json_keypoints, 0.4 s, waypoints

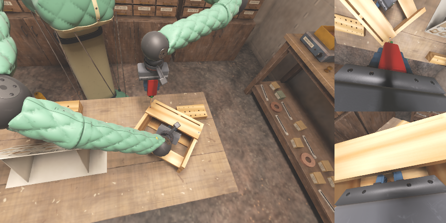R 726 150 93, -37 73 -58, 89 45 0, 16. L 592 84 317, 0 0 -100, -42 -91 0, 42. Base. Camera 950 -182 868, -35 39 -85, 58 80 13
{"right": {"points": [770.6, 62.5, 162.0, 710.3, 141.9, 92.8, 742.0, 158.0, 92.9]}, "left": {"points": [591.7, 84.0, 436.7, 578.8, 56.0, 316.6, 604.6, 112.2, 316.7]}, "base": [0.0, 0.0, 0.000]}

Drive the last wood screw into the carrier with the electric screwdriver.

{"right": {"points": [770.7, 62.4, 161.4, 716.6, 145.2, 92.6, 734.9, 154.5, 92.6]}, "left": {"points": [591.2, 84.3, 420.7, 580.0, 60.6, 300.8, 602.0, 107.7, 300.7]}}
